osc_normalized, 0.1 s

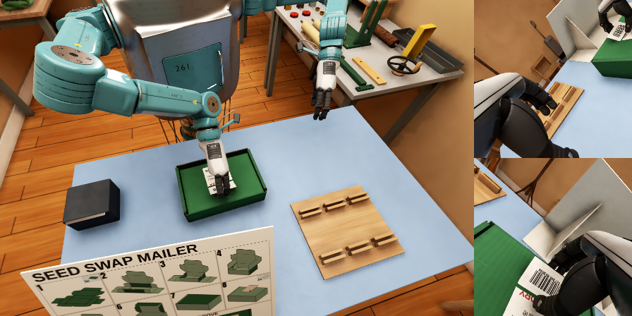R 507 -93 95, 17 -5 -98, 94 -30 18, 39, tips 15 23 124, 21 77 126, 4 76 125. L 459 261 183, 17 -12 -98, -80 56 -21, 64, tips 15 -7 124, 21 -86 125, 4 -86 126. Base. Camera 796 -207 667, -50 28 -82, 49 87 0

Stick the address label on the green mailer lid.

[0.018, -0.005, 0.002, 0.005, 0.015, 0.011, -0.05, -0.001, 0.008, 0.001, 0.000, -0.023, 0.001, 0.000, -0.019, 0.000, 0.000, 0.000, 0.000, 0.000, 0.000, 0.000, -0.33, 0.000, 0.000, 0.000, 0.000, 0.000, 0.000, 0.000, 0.000, 0.000, 0.000, 0.000, 0.000]
